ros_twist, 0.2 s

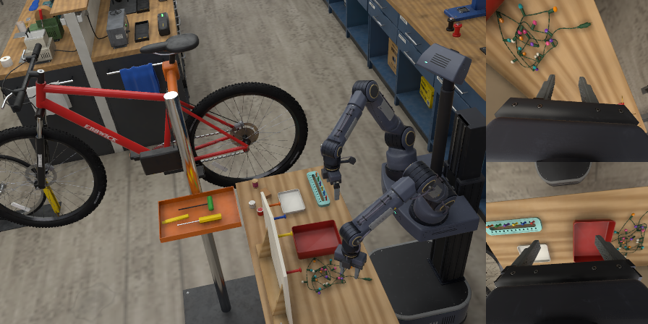R 445 2 221, 0 0 -100, 0 100 0, 110. L 500 409 155, 3 -2 -100, -76 64 -3, 47. Camera 891 1616 1796, -4 -77 -63, -98 15 -13

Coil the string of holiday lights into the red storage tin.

right_twist: {linear: {x: 0.000, y: 0.000, z: 0.000}, angular: {x: 0.00, y: 0.00, z: 0.00}}
right_gripper: {position: 0.110}
left_twist: {linear: {x: 0.189, y: -0.104, z: -0.121}, angular: {x: -0.05, y: -0.07, z: 1.06}}
left_gripper: {position: 0.036}
